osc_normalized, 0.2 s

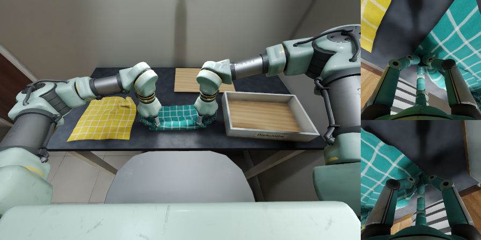R 441 -110 783, -7 -3 -100, -91 -41 7, 7, tips 0 -12 146, 9 6 146, -10 6 146. L 434 121 783, -8 2 -100, 94 -34 -8, 8, tips 0 12 146, 10 -5 145, -11 -7 146. Base. Camera 99 -1 1279, 58 -1 -81, -1 -100 0

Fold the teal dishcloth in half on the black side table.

[0.000, 0.000, 0.000, 0.000, 0.000, 0.000, 0.72, 0.000, -0.005, -0.003, 0.010, 0.002, -0.001, -0.008, 0.007, -0.001, 0.000, 0.000, 0.000, 0.000, 0.000, 0.000, 0.72, 0.000, 0.008, -0.004, 0.009, -0.007, 0.005, 0.000, 0.000, 0.000, 0.000, 0.000, 0.000]
